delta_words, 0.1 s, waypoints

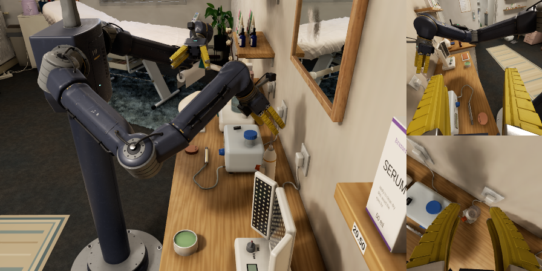R 213 528 968, 55 80 24, 44 -3 -90, 59. L -61 415 1245, -20 29 -94, -98 2 21, 110. Camera 801, -1 50 86, 100 2 0

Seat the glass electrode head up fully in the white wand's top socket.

R left 23 up 44 near 10 tipleft 1 open 9 L right 0
